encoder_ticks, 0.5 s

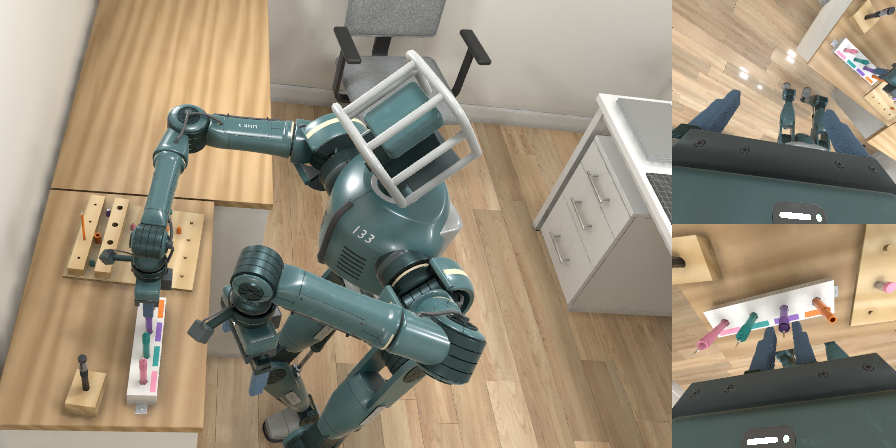R joints 91 27 -97 90 -90 83 -96, 489 -95 137, 0 0 -100, -35 -93 0, 22. L joints 148 39 -125 84 -49 102 -144, 440 253 451, 0 0 -100, 0 -100 0, 110. Torso joints 404. Base. Camera 734 791 1428, -41 -55 -72, -89 42 19
3081,2354,943,3072,1030,2994,954,22,3729,2490,629,3003,1489,3204,405,110,404,0,0,2048

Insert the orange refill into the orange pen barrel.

3112,2368,963,3078,1056,3028,944,22,3729,2490,629,3003,1489,3204,406,110,404,0,0,2048
